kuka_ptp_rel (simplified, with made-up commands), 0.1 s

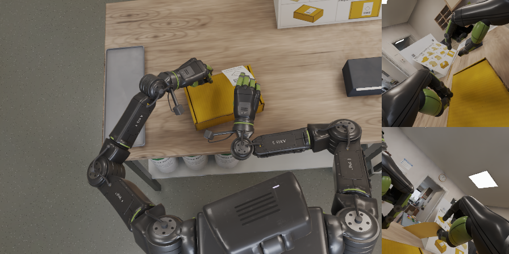R joints 62 14 -92 110 -38 -105 87, 526 1 1044, 87 -13 -47, 46 -7 88, 11, tips 15 28 124, 15 64 125, 7 43 74, -10 40 66, -21 39 60. L joints 53 42 -49 91 -88 49 146, 567 113 982, 21 -35 -91, -44 80 -41, 0, tips 14 -43 121, 24 -50 126, 4 -50 125, -10 -42 58, -22 -41 52. Torso joints 438. Base. Camera -8 68 2179, 32 8 -94, -3 -99 -10

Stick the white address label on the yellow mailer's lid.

R: PTP_REL {A1 -2.83, A2 -3.02, A3 1.99, A4 -2.85, A5 -2.57, A6 1.12, A7 -1.95}
L: PTP_REL {A1 -0.45, A2 0.63, A3 0.57, A4 0.20, A5 1.49, A6 0.84, A7 -1.72}
SET_torso({t1 1.4})
